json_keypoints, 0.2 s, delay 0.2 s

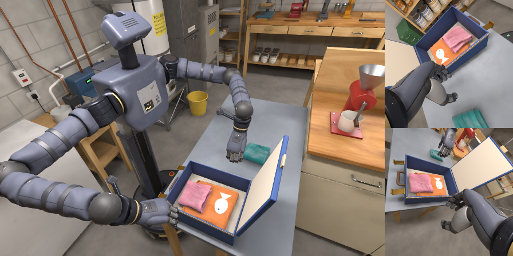R 451 -373 232, 0 0 -100, 54 84 0, 41, tips 15 19 124, 21 75 125, 4 75 125, -13 75 122, -27 77 109. L 514 65 160, -2 30 -95, -5 95 30, 44, tips 15 -17 124, 21 -76 125, 4 -77 125, -13 -77 122, -28 -79 110. Base. Camera 737 -539 854, -46 62 -64, 84 53 -9
{"right": {"points": [450.5, -373.1, 352.4, 434.2, -398.2, 232.3, 466.9, -347.0, 232.5], "thumb": [14.5, 19.1, 124.2], "index": [21.4, 74.6, 125.4], "middle": [3.6, 75.2, 125.4], "ring": [-12.7, 75.4, 121.9], "little": [-27.5, 77.5, 109.2]}, "left": {"points": [516.4, 28.7, 274.7, 512.4, 95.3, 169.9, 515.5, 33.8, 150.6], "thumb": [15.1, -17.2, 124.4], "index": [21.4, -76.5, 125.4], "middle": [3.8, -76.7, 125.4], "ring": [-12.7, -77.0, 121.5], "little": [-27.9, -79.1, 109.7]}, "base": [0.0, 0.0, 0.000]}

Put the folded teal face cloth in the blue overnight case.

{"right": {"points": [450.6, -372.7, 352.4, 434.2, -398.1, 232.3, 467.0, -346.6, 232.4], "thumb": [14.7, 19.2, 124.2], "index": [21.4, 74.2, 125.4], "middle": [3.7, 74.8, 125.3], "little": [-27.5, 77.0, 109.2]}, "left": {"points": [540.9, 77.3, 256.6, 538.3, 145.4, 152.4, 540.8, 82.3, 132.2], "thumb": [15.1, -16.2, 124.4], "index": [21.3, -76.6, 125.4], "middle": [3.8, -77.7, 125.4], "ring": [-12.7, -77.2, 121.5], "little": [-27.9, -80.2, 109.7]}}
